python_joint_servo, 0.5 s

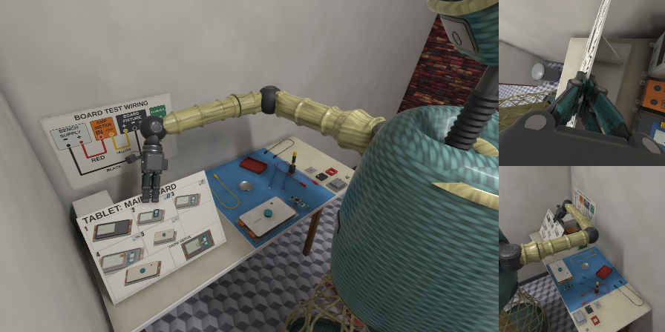R joints 84 41 92 93 116 67 -1, 780 -50 247, -13 58 -80, 68 -53 -50, 3. Torso joints 757. Base. Camera 327 486 853, 18 -79 -59, -97 -25 4
arm.servo_j([1.473, 0.719, 1.611, 1.619, 2.027, 1.173, -0.017])
arm.gripper.move(0.003)
torso.move(0.757)
base.move(0.000, 0.000, 0.000)

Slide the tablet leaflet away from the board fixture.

arm.servo_j([1.468, 0.720, 1.606, 1.733, 1.987, 1.123, 0.072])
arm.gripper.move(0.000)
torso.move(0.759)
